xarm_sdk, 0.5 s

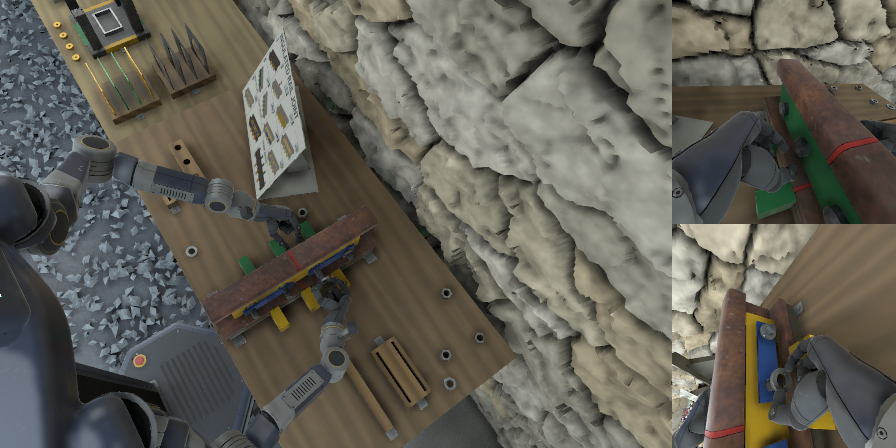R 555 -66 81, 0 100 -4, 86 -2 -51, 16, tips 17 24 107, 17 67 108, 6 45 63, -10 43 55, -22 42 51. L 539 71 91, 0 -71 -71, -100 -1 0, 9, tips 15 -30 124, 15 -65 126, 6 -43 74, -10 -40 66, -21 -39 60. Base. Camera 321 -341 1286, 27 30 -91, 83 -55 7
right.set_servo_cartesian([555.4, -65.7, 81.1, -95.0, -59.5, 4.5])
right.set_gripper_position(145)
right.move_thumb(17.5, 24.4, 107.2)
right.move_index(17.3, 66.9, 107.9)
right.move_middle(6.1, 44.6, 63.2)
right.move_ring(-10.0, 43.4, 55.5)
right.move_little(-22.1, 41.9, 50.7)
left.set_servo_cartesian([539.3, 71.4, 90.8, -180.0, -45.0, -89.7])
left.set_gripper_position(83)
left.move_thumb(15.2, -29.6, 124.3)
left.move_index(15.3, -64.6, 125.9)
left.move_middle(6.4, -43.4, 74.4)
left.move_ring(-9.9, -40.3, 66.4)
left.move_little(-21.3, -39.1, 59.9)
base.move(0.0, 0.0, 0.0)

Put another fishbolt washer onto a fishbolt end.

right.set_servo_cartesian([554.6, -61.0, 79.1, -93.7, -59.8, 2.9])
right.set_gripper_position(11)
right.move_thumb(18.2, 39.9, 100.5)
right.move_index(20.3, 51.7, 100.3)
right.move_middle(6.1, 44.7, 63.2)
right.move_ring(-10.4, 42.8, 55.7)
right.move_little(-21.7, 41.9, 50.7)
left.set_servo_cartesian([539.5, 64.9, 89.4, -180.0, -44.9, -89.7])
left.set_gripper_position(86)
left.move_thumb(15.3, -29.8, 124.8)
left.move_index(15.2, -64.5, 125.9)
left.move_middle(6.3, -43.2, 74.7)
left.move_ring(-10.0, -40.2, 66.5)
left.move_little(-20.9, -38.4, 59.4)
base.move(0.1, 0.1, 0.0)
